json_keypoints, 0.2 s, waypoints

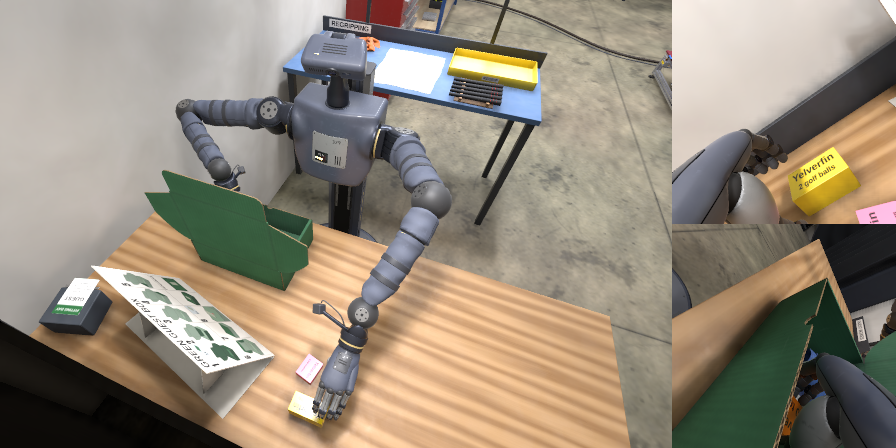R 375 -207 48, 37 -2 -93, 0 100 -2, 45, tips 16 18 124, 21 77 125, 4 78 125, -13 77 122, -28 74 110. L 780 251 86, 31 -8 -95, -95 1 -31, 68, tips 15 -6 124, 21 -89 126, 4 -89 125, -12 -89 121, -28 -91 109. Base. Camera 970 328 962, -61 -21 -76, -35 93 2
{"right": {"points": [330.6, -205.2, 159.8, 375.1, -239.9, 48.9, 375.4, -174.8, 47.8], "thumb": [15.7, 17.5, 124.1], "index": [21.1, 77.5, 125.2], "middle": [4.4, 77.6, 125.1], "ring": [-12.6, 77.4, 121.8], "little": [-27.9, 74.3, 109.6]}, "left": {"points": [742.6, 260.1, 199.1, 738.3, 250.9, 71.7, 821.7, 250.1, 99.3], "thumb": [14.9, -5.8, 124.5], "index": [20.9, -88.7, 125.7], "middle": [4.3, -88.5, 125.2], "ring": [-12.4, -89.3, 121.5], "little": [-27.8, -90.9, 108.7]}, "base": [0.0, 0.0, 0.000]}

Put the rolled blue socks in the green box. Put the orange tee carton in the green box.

{"right": {"points": [329.8, -204.7, 150.4, 374.4, -231.9, 39.5, 374.6, -181.8, 38.6], "thumb": [15.2, 31.4, 121.5], "index": [20.8, 70.5, 124.2], "middle": [3.8, 72.8, 124.0], "ring": [-12.4, 75.7, 121.7], "little": [-27.8, 74.7, 109.6]}, "left": {"points": [749.8, 240.4, 205.7, 738.1, 237.0, 78.6, 822.7, 234.7, 101.0], "thumb": [15.0, -5.5, 124.4], "index": [21.0, -88.5, 125.7], "middle": [4.3, -88.8, 125.0], "ring": [-12.5, -89.4, 121.5], "little": [-27.7, -91.7, 108.4]}, "base": [0.2, 0.0, 0.000]}
